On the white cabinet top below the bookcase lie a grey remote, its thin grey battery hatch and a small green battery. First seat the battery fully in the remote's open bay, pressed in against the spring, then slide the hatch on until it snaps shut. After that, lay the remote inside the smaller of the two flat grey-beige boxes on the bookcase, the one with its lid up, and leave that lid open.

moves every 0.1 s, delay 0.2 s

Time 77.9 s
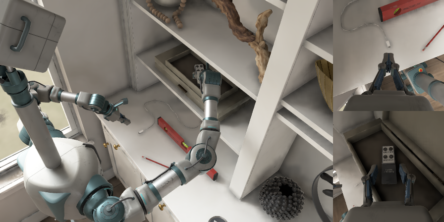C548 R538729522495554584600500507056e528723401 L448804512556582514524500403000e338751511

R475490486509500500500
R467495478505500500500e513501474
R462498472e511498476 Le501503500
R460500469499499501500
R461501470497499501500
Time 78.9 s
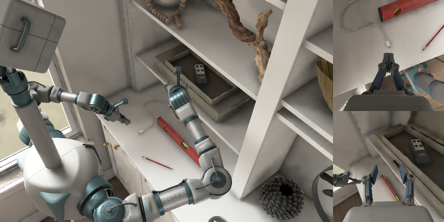C548 R506727499495547588600500506056e538724380 L448804512556582514524500403000e338751511

hold
hold
hold
hold
hold
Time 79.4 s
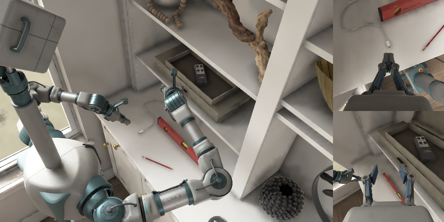C548 R504728498494548587600500506056e538724380 L448804512556582514524500403000e338751511

hold
hold
hold
hold
hold
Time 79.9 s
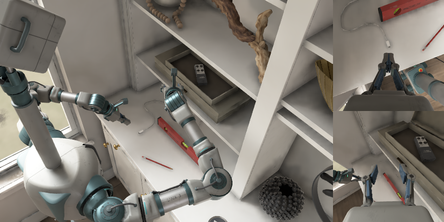C548 R504728498494548587600500506056e538724380 L448804512556582514524500403000e338751511

hold
hold
hold
hold
hold
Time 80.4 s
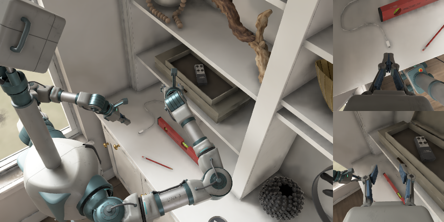C548 R504728498494548587600500506056e538724380 L448804512556582514524500403000e338751511

done
